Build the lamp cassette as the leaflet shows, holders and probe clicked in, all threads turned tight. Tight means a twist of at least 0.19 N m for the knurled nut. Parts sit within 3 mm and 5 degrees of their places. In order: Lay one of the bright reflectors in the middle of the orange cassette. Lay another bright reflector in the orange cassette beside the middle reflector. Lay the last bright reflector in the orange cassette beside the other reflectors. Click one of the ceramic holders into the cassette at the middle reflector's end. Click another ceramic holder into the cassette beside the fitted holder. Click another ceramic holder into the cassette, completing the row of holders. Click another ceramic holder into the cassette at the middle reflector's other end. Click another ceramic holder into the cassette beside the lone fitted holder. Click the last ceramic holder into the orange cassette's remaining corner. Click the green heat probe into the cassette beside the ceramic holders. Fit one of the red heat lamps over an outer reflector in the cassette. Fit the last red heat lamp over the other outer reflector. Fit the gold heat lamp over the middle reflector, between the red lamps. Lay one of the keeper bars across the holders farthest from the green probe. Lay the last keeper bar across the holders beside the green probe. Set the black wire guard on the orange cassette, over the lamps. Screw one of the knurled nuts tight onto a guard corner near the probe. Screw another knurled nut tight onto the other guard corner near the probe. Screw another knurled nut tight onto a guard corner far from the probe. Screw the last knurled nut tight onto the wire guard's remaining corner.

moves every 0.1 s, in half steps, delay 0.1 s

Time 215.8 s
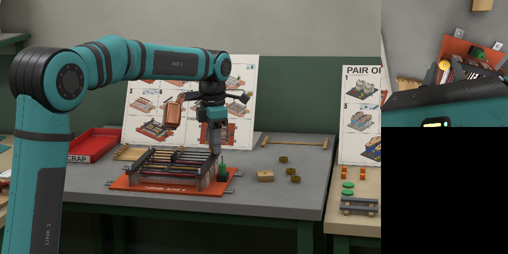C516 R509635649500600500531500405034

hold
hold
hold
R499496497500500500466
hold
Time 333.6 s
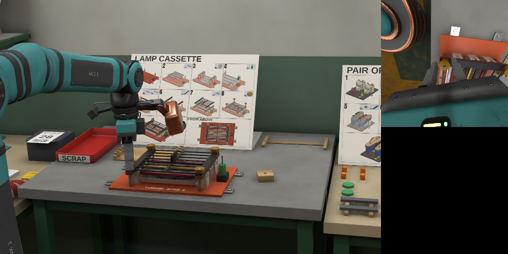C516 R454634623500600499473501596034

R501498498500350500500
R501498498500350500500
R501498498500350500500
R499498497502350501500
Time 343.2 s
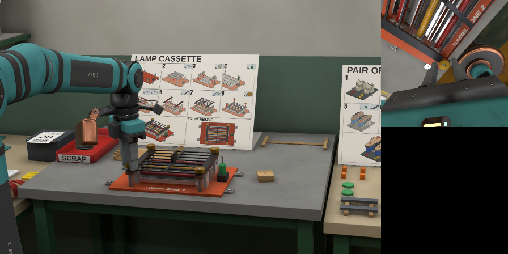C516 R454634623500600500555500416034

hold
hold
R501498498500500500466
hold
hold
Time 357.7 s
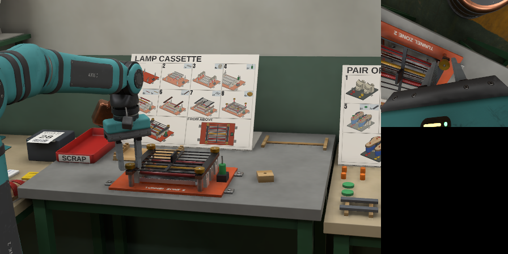C516 R454635623501600500412500453034

R499498497498356499500
R501498498497396501500
R501498498497440501500
hold
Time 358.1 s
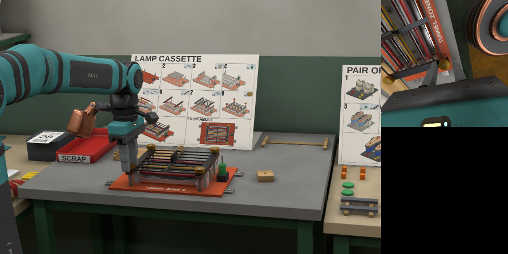C516 R454635623501600500475500403034

R498498499500494500500
hold
hold
R499498497500500500466
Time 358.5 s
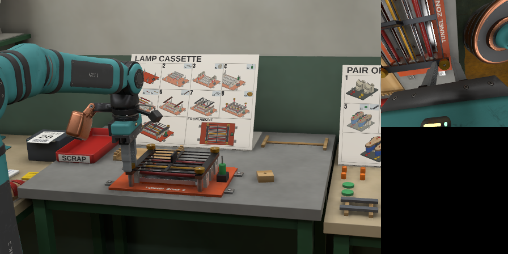C516 R454635623500600500480500402034

hold
hold
hold
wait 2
R499498497500542500500
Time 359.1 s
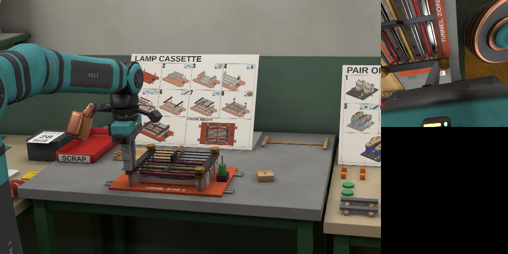C516 R454635623500600500480500402023

R499498497500586500500
R499498497500622500500
R499498497500636500500
R499498497500640500500
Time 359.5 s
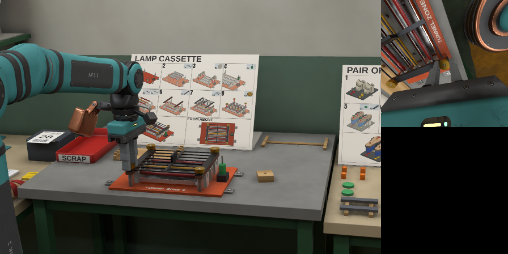C516 R454635623500600500441500419023

R499498497500640500500
R499498497500640500500
R499498497501640498500
R499498497501642498500
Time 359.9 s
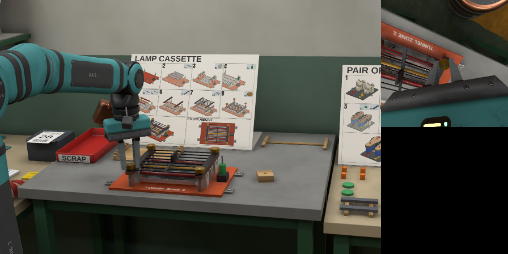C516 R454635623500600500402500482023

R499498497501642498500
R499498497501642498500
R497496496501640498500
R497496496501640498500
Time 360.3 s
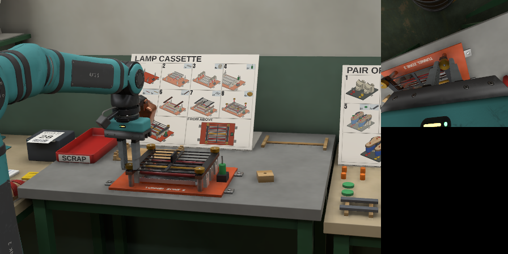C516 R454635623500600500412500548023

R497496496501640498500
R497496496500642500500
R497496496500642500500
R497496496500642500500
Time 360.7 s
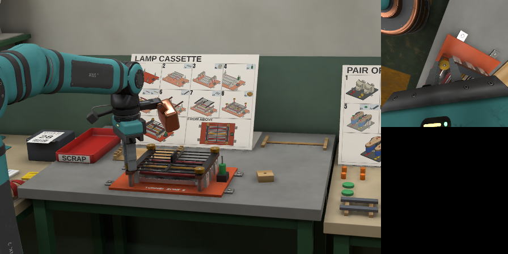C516 R454635623500600500479500598023

R497496496500634500500
R497496496500598500500
R496496498500558500500
hold
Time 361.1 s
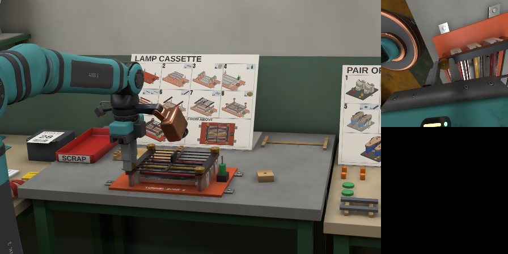C516 R454635623500600500539500592023

hold
hold
R499496497
R499496497500504500511
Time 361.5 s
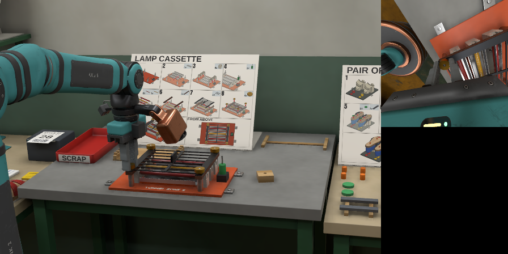C516 R454635623500600500547500588023

hold
hold
hold
hold
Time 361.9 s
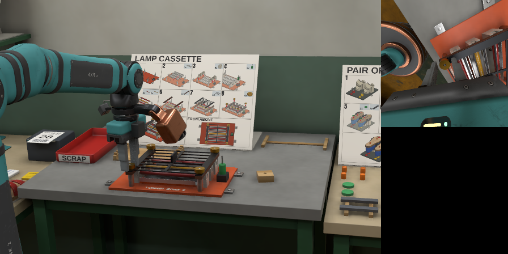C516 R454635623500600500548500587034

hold
R498478499
R498456499500500500510
R498418499
R499392497500500500520
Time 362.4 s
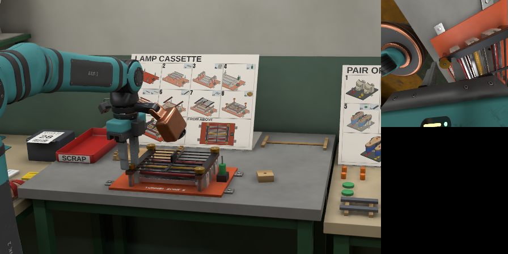C516 R454631623500600500549500587044

R499376497
R499376497500500500504
R499394497
R499420497
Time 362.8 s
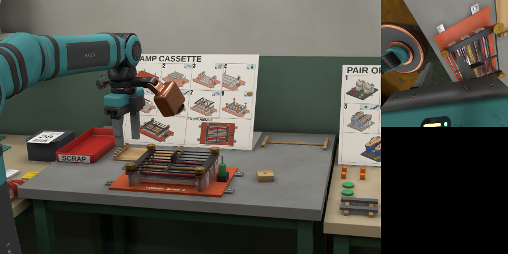C516 R454615623501600500549500587059

R499450497
hold
hold
hold
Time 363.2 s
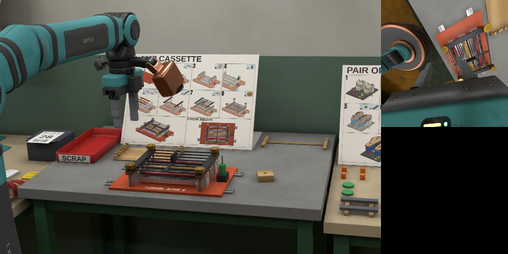C516 R454605623501600500549500587059

hold
hold
hold
hold
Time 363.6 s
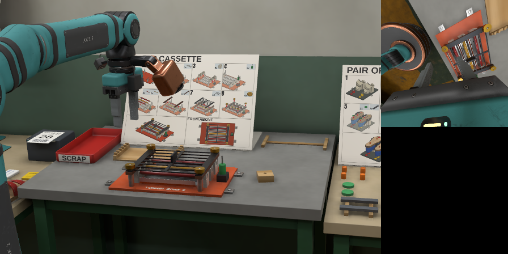C516 R454605623500600500549500587059

hold
hold
hold
hold
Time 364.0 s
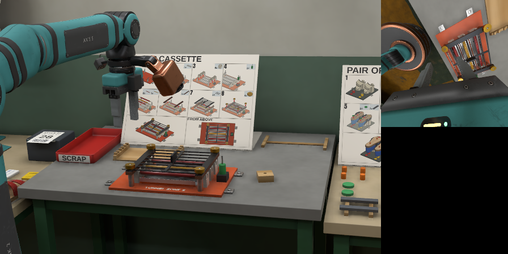C516 R454605623500600500549500587059

done
